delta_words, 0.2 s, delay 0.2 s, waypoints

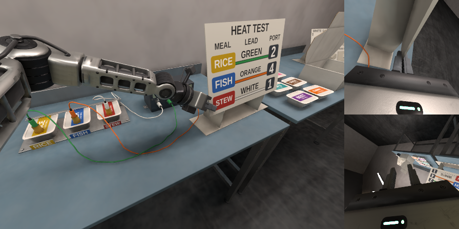R 505 79 -154, 62 42 66, -71 66 25, 32. L 144 291 414, 80 54 26, 47 -31 -83, 3. Base. Head 17 38. Camera 421, 0 61 79, 100 0 0

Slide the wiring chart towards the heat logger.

R right 0 L left 6 near 2 tipaway 0 close 2 B500500500
